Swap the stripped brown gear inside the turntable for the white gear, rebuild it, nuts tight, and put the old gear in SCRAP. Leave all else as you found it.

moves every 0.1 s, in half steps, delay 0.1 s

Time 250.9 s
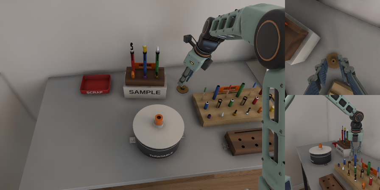C549 R544658405481597518570500572029e557548316

R501532498
R501538498
R500532500
R500520500
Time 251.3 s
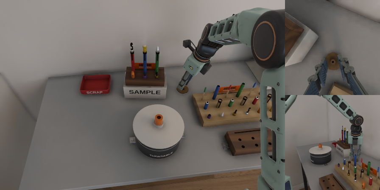C549 R544664405481597518570500572029e557549318

hold
hold
R501500498500500500471
hold
R500500500
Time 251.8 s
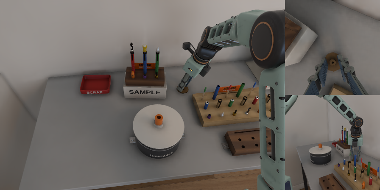C549 R544666405481597518569500572028e557550319

hold
hold
hold
hold
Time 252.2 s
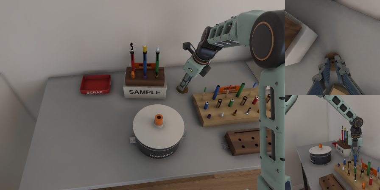C549 R544666405481597518569500572014e557550319

hold
R498474499
R494444495
R480422483
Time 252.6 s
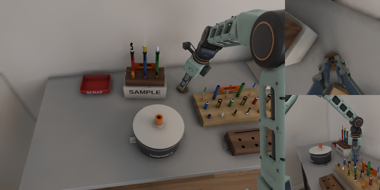C549 R544662404481596518570500572014e557548316

R465412473
R457408467
R456406466
R453406466
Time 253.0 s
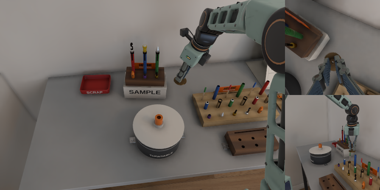C549 R536643398481596519570500572014e555540303

R449414465
R437436463
R424462460
R410484461
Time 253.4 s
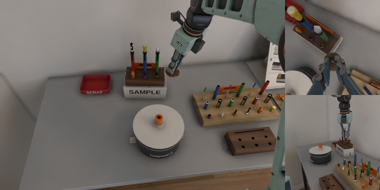C549 R524627390481597518570500572014e553536294

R402496465
R393500476
R392500488
R391502503
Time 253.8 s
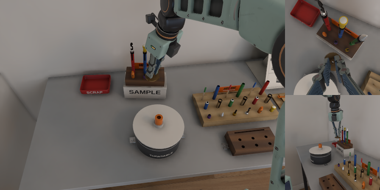C549 R505625384482597518570499572014e549536292

R394504518
R399514530
R406526541500498503500
R413544548
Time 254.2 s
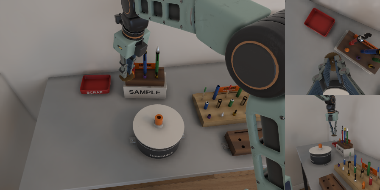C549 R482627387482597518570500572014e538543301

R424556551
R433564556
R437570560
R443570559
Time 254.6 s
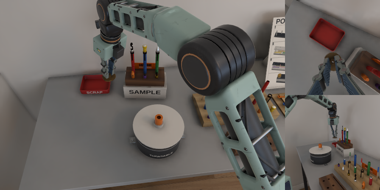C549 R463640400482597517569500572014e522562318

R448566556
R464558543
R478546529
R491524514
